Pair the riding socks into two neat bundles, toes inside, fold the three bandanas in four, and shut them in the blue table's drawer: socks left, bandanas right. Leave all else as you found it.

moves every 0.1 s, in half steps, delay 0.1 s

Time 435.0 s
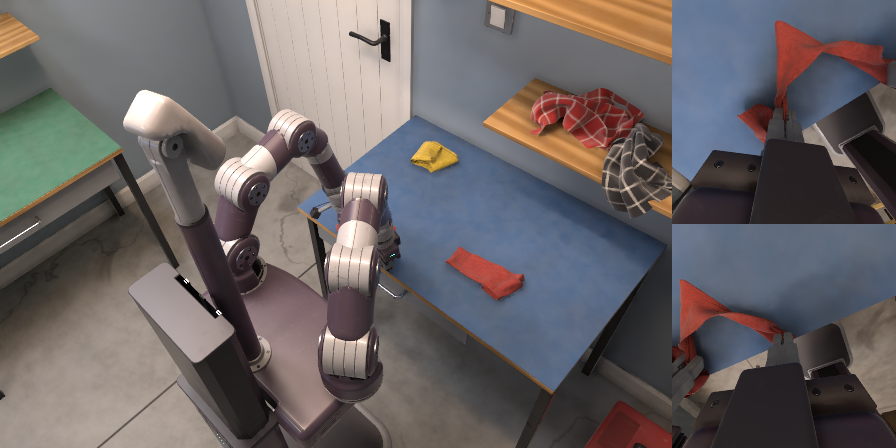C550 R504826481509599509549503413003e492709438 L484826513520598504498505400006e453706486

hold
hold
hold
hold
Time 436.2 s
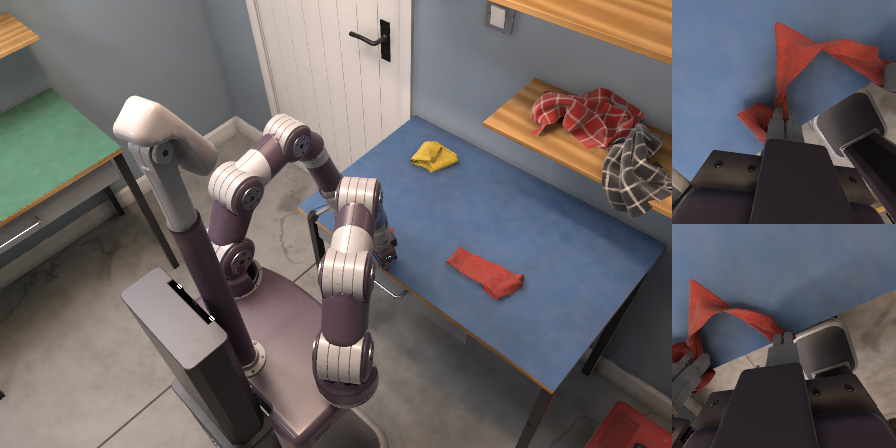C550 R502826481510599513549507413003e489709435 L483826511521598506498506400006e450707483

B486500500
B485500500
B486500500
B487500500
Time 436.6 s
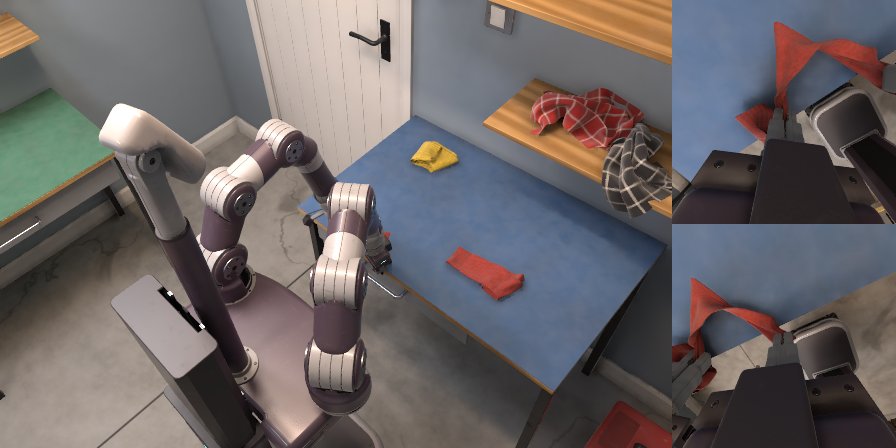C550 R498825476510599514548507413003e484709430 L479826507522597506498506400006e446707478

B488500500
B490500500
B493500500
B496500500
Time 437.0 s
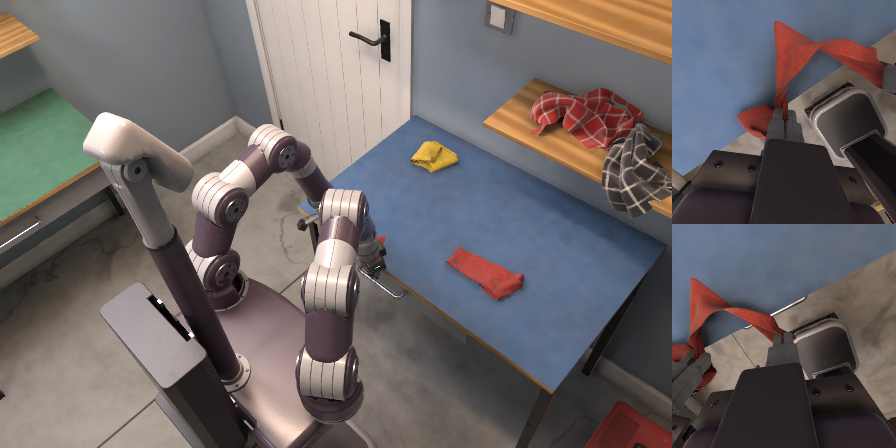C550 R494825473510599514548507413003e481709427 L476826503522597506498506400006e443707475

hold
hold
hold
hold
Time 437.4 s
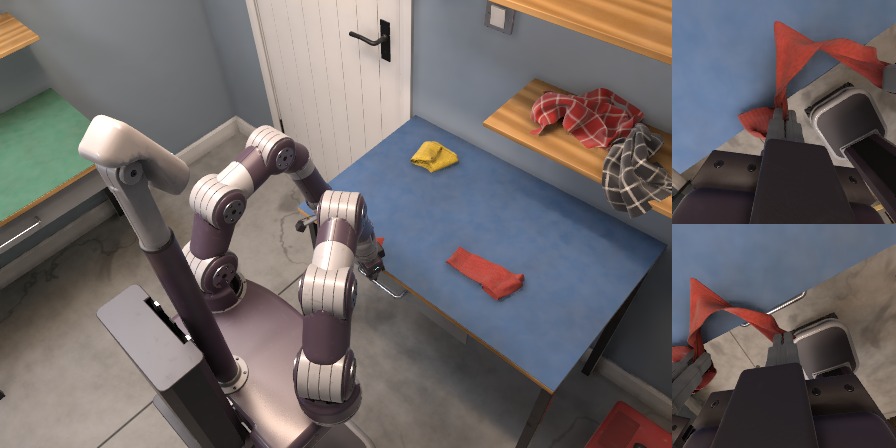C550 R494826473510599513548507413003e481709427 L476826503522597506498506400006e443707475

R496494493502500499500 L496496493502500499500
B499500500
R495498484 B496500500
B493500500
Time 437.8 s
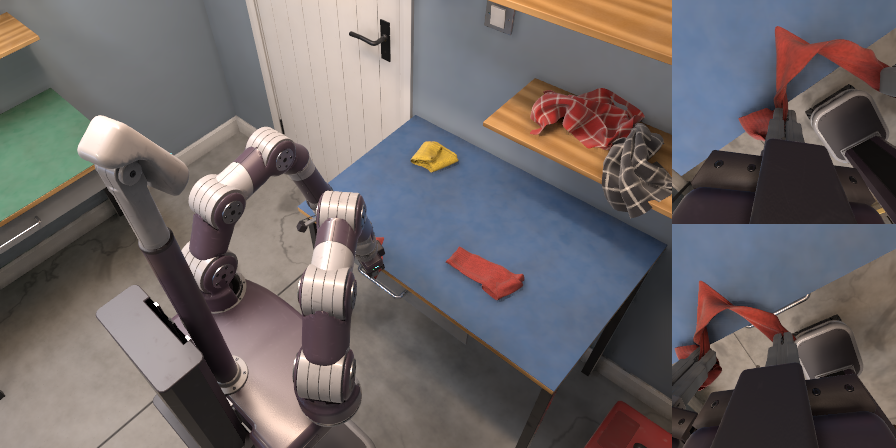C550 R494825474511598517548509413003e481709426 L476826503523597507498508400006e442707474

B491500500
B489500500
B487500500
B485500500
